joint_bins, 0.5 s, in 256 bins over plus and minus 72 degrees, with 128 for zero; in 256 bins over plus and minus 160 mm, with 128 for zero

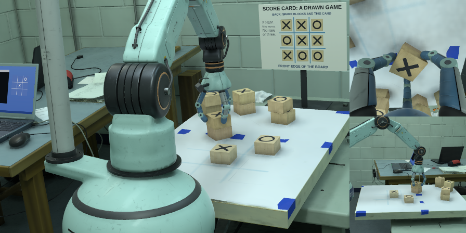R joints -20 50 79 -2 52 -40, 547 195 68, -6 -3 -100, 48 88 -6, 63, tips 0 -37 146, 36 19 147, -36 19 147. Torso joints 322. Base. Camera -882 -836 657, 73 61 -31, 62 -78 -10

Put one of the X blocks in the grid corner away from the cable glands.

127 122 133 128 128 125 83 128 131 127 124 127 127 132 125 127 128 128 128 128
